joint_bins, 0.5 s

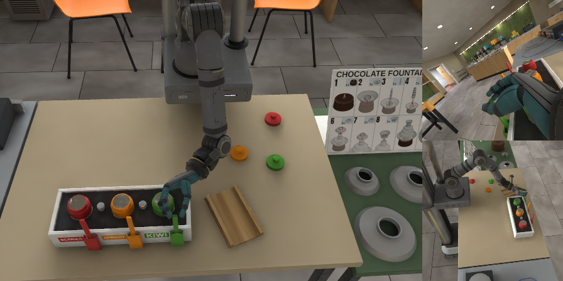R joints -5 50 2 103 52 -63 60, 631 -70 157, 97 -3 -23, -3 -100 0, 16, tips 12 26 105, 18 54 106, 3 55 105. Torso joints 588. Base. Camera 1082 -38 962, -64 7 -77, 7 100 2

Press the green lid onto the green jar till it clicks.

111 64 150 165 213 151 23 105 129 126 128 128 130 127 128 130 128 128 128 128 128
